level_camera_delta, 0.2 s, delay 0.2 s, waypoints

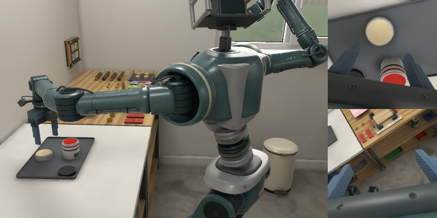R 332 163 1468, -70 67 27, 41 6 91, 110. L -442 543 1095, 0 100 -1, 43 1 90, 77. Base. Camera 633, 0 36 93, 100 -1 0

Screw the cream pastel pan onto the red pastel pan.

R500500500 L482501499500416501500 B500500500
